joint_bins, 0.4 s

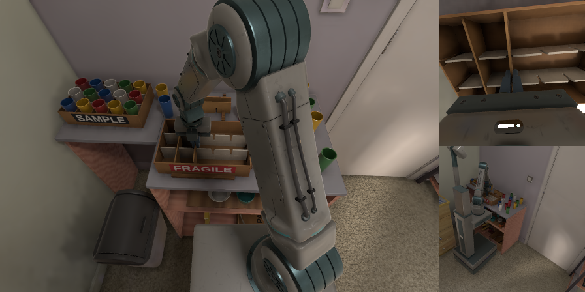R joints -30 29 2 115 -1 36 34, 448 234 66, 0 0 -100, -3 -100 0, 3. Torso joints 483. Base. Head 0 54. Camera -4 150 685, 58 0 -81, 0 -100 0

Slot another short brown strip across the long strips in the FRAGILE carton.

128 132 128 128 128 124 128 0 128 128 128 128 128 128
